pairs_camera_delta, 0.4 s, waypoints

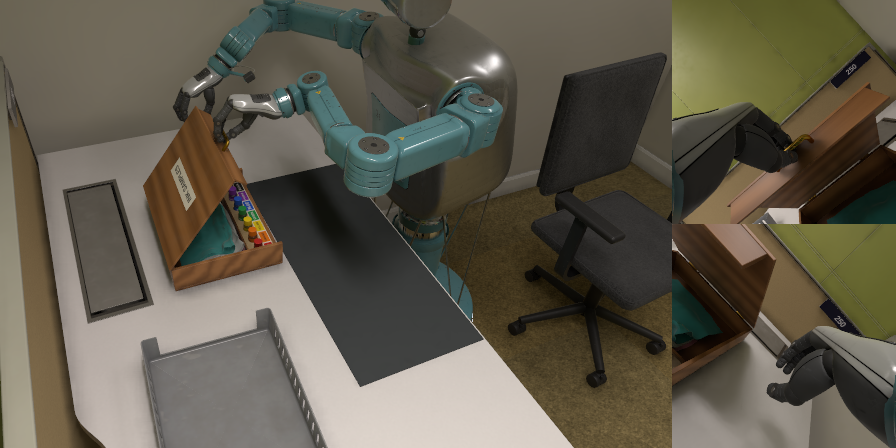R -367 -273 1502, -20 80 57, -83 17 -53, 26, tips 15 26 124, 21 68 125, 4 67 125. L -247 -192 1253, -63 71 33, 70 33 63, 0, tips 16 -39 124, 21 -51 125, 4 -51 124. Base. Camera 955, 5 -76 -65

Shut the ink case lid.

R: position x=+0 y=-1 z=-1 rotation rx=+0.0 ry=+0.0 rz=+0.1 grip=+1 thumb thumb_x=+0 thumb_y=+0 thumb_z=+0 index index_x=+0 index_y=+0 index_z=+0 middle middle_x=-1 middle_y=+0 middle_z=+0 | L: position x=+31 y=+17 z=+34 rotation rx=-0.8 ry=-0.9 rz=+0.9 thumb thumb_x=+1 thumb_y=-9 thumb_z=-3 index index_x=-1 index_y=+6 index_z=-2 middle middle_x=+0 middle_y=+0 middle_z=+0 | base forward=+0 left=+0 turn_left=+0.0
